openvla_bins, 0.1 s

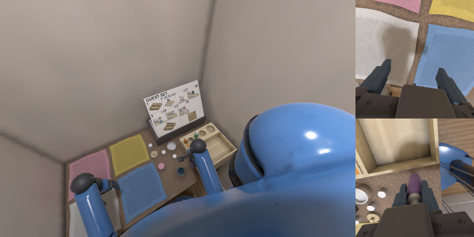R 98 274 764, 0 63 78, 49 68 -55, 29. L -376 397 662, 0 63 77, 87 -38 32, 94. Base. Camera 891, 0 -63 -77

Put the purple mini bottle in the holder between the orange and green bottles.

135 116 136 128 128 128 62 128 128 128 128 128 128 255 128 128 128
